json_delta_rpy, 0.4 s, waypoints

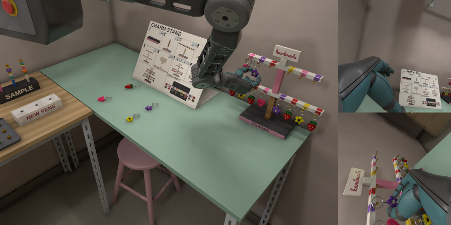R 385 -624 224, 95 -31 1, -26 -83 -49, 15, tips 16 27 124, 16 68 125, 6 45 63, -10 43 56. L 242 254 328, 15 -84 -52, -92 7 -38, 96, tips 15 12 123, 21 -106 124, 4 -106 125, -13 -107 122. Base. Camera -551 -703 724, 72 33 -61, 41 -91 0

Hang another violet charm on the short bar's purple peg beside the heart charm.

{"right": {"position": {"x": 20.7, "y": -6.0, "z": -6.1}, "rotation": {"roll": 0.1, "pitch": 0.0, "yaw": 0.0}, "grip": 0.01, "thumb": {"thumb_x": 0.8, "thumb_y": 12.5, "thumb_z": -3.0}, "index": {"index_x": 1.6, "index_y": -12.8, "index_z": -3.1}, "middle": {"middle_x": 0.0, "middle_y": 0.1, "middle_z": 0.0}, "ring": {"ring_x": 0.0, "ring_y": -0.4, "ring_z": 0.0}}, "left": {"position": {"x": -0.2, "y": -0.1, "z": 0.0}}}
